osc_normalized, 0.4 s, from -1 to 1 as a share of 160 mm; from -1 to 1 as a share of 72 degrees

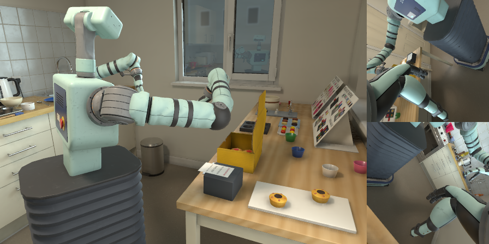R 511 -64 193, 26 4 -96, -57 81 -12, 70, tips 12 -2 105, 18 81 106, 3 80 105. L 392 326 252, 25 4 -97, 29 95 11, 81, tips 13 10 103, 18 -89 104, 3 -90 105. Base. Camera -186 -941 515, 53 79 -29, 83 -56 -2

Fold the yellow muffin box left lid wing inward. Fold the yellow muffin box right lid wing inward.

[-0.004, 0.001, 0.258, 0.000, 0.000, 0.000, -0.75, 0.000, 0.000, 0.000, 0.000, 0.000, 0.000, 0.000, 0.000, 0.000, -0.005, 0.001, 0.258, 0.004, -0.003, -0.001, -1.00, 0.000, 0.000, 0.000, 0.000, 0.000, 0.000, 0.000, 0.000, 0.000, 0.000, 0.000, 0.000]
